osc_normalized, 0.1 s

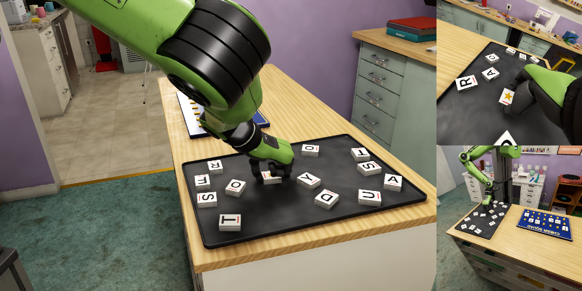R 294 -491 899, 25 8 -97, 32 -95 0, 23, tips 15 21 124, 16 74 125, 6 43 74, -10 40 66. Base. Camera -372 -558 1344, 85 24 -48, 23 -97 -7

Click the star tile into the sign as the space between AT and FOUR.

[0.000, 0.000, 0.000, 0.000, 0.000, 0.000, 0.55, 0.000, 0.012, -0.003, 0.000, -0.011, -0.003, 0.000, 0.000, 0.000, 0.000, 0.000, 0.000, 0.000, 0.000, 0.000]
